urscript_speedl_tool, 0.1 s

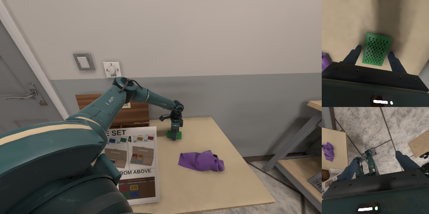R 502 132 -115, 0 100 0, 50 0 -87, 110. L 89 532 496, 1 100 0, 15 0 99, 78. Base. Head 40 33. Camera 547, 0 55 84, 100 0 0

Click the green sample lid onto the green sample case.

speedl(in_tool([0.000, 0.000, 0.000, 0.00, 0.00, 0.00]), a=5) # right
rq_move(0) # right
speedl(in_tool([0.000, 0.000, 0.000, 0.00, 0.00, 0.00]), a=5) # left
rq_move(125) # left
set_base([0.000, 0.000, 0.00])
set_head([0.00, 0.00])
